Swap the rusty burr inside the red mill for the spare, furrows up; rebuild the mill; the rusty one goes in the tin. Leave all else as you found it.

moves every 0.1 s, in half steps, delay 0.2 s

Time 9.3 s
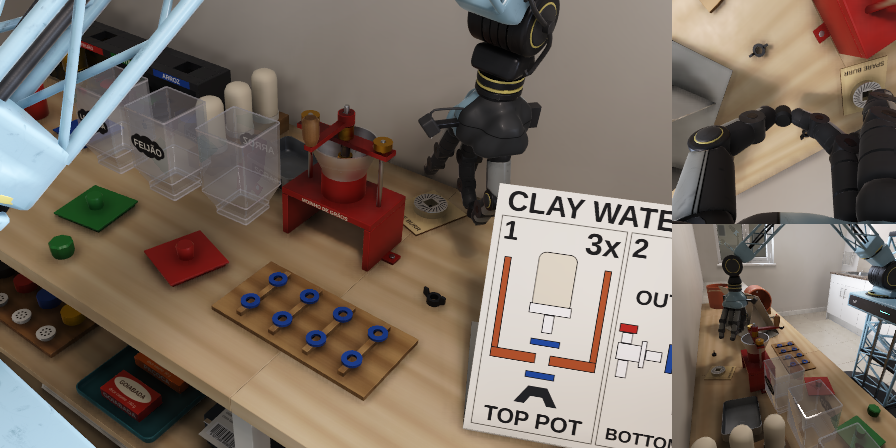C536 R554653466498600503476497597014t500479675i530602674m500517677r470595676e494512397

R497592501
R499564502
R500544500501500498500
R500524500
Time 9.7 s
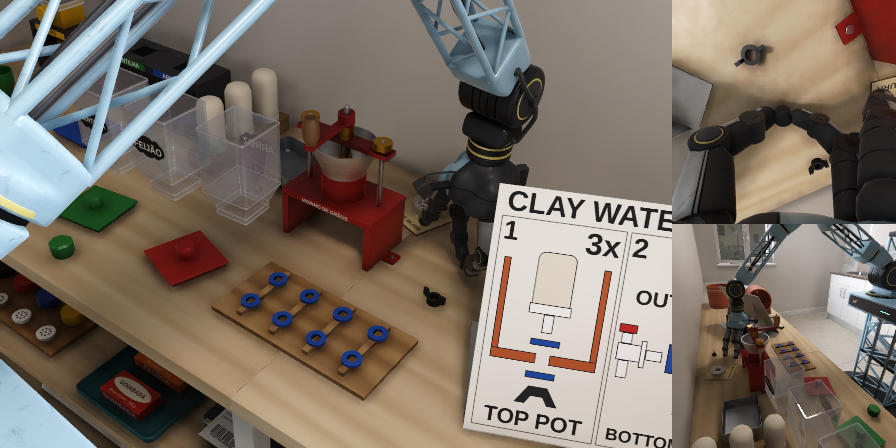C536 R554673466498600503476497597014t500479675i530602674m500517677r470595676e499523403

R498508499
hold
hold
Rt500521491i500504498m500466483
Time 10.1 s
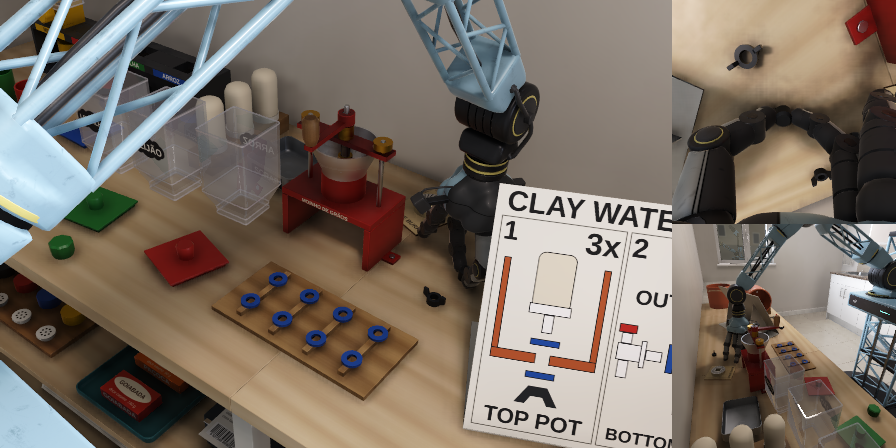C536 R554676466499600503476497597014t500479675i530602674m500517678r470595676e500525403

Rt500506498i500501499m500489497
R500500500t500499500i500501500m500500501
Ri500499501m500500499
Rt500499500i500496503m500500499
Rt500499500i500497502m500500499
